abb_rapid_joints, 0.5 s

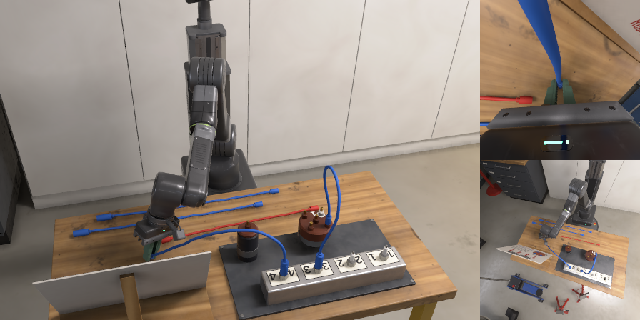R joints 18 38 71 -17 65 -42, 574 -295 22, 2 -29 -96, 51 -82 26, 10. Torso joints 233. Base. Camera 1556 -281 1043, -78 19 -59, 23 97 0
MoveAbsJ [18.0,37.8,71.3,-17.3,65.3,-42.0], vmax, fine, tool0;
g_MoveTo 9.9;
Set_torso [232.9];
Set_base [0.0,0.0,0.0];

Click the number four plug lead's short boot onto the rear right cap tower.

MoveAbsJ [15.4,31.2,73.4,-15.3,65.1,-39.6], vmax, fine, tool0;
g_MoveTo 0.0;
Set_base [0.0,0.1,0.0];
